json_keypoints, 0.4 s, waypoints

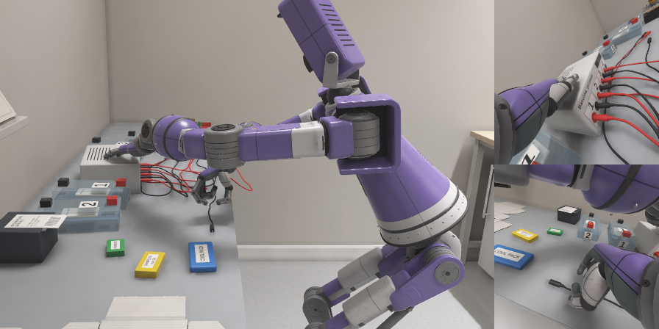R 436 129 47, -8 40 -91, 98 18 0, 10, tips 17 29 106, 17 65 108, 6 43 74, -10 40 66. L 719 -63 60, 20 -15 -97, -77 58 -25, 30, tips 56 -104 75, 27 -143 97, 4 -154 101, -18 -144 98. Base. Camera 238 1361 518, 8 -96 -27, -99 -10 4
{"right": {"points": [445.0, 80.5, 156.8, 421.0, 126.2, 47.4, 450.8, 131.8, 47.4], "thumb": [17.5, 29.1, 105.9], "index": [17.4, 65.4, 107.6], "middle": [6.4, 43.4, 73.8], "ring": [-10.3, 40.0, 65.8]}, "left": {"points": [694.6, -44.7, 176.0, 699.2, -48.6, 53.5, 737.8, -77.7, 66.1], "thumb": [55.7, -103.7, 74.7], "index": [26.7, -143.2, 97.2], "middle": [4.2, -154.2, 101.1], "ring": [-17.6, -144.5, 97.5]}, "base": [0.0, 0.0, 0.000]}

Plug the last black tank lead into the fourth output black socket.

{"right": {"points": [446.9, 86.2, 149.5, 422.2, 131.6, 40.1, 452.5, 137.6, 40.1], "thumb": [17.6, 29.1, 105.9], "index": [17.1, 65.2, 107.5], "middle": [6.3, 43.8, 73.7], "ring": [-10.3, 40.0, 65.4]}, "left": {"points": [700.1, -48.5, 154.9, 699.7, -48.9, 33.6, 727.4, -69.7, 38.6], "thumb": [55.8, -103.7, 74.7], "index": [26.7, -139.0, 101.7], "middle": [5.3, -126.2, 123.0], "ring": [-15.7, -139.4, 103.5]}}
